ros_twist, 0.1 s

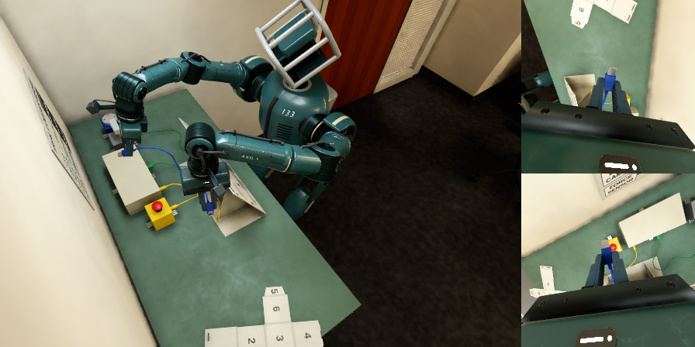R 620 -93 410, 26 -8 -96, -33 -95 -1, 16. L 546 204 408, 6 12 -99, 91 -42 1, 16. Base. Camera 753 588 1089, -44 -44 -79, -76 65 6

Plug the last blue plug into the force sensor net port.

right_twist: {linear: {x: 0.000, y: 0.000, z: 0.000}, angular: {x: 0.00, y: 0.00, z: 0.00}}
right_gripper: {position: 0.000}
left_twist: {linear: {x: 0.000, y: 0.000, z: 0.000}, angular: {x: 0.00, y: 0.00, z: 0.00}}
left_gripper: {position: 0.000}
cmd_vel: {linear: {x: -0.005, y: -0.111}, angular: {z: -0.02}}
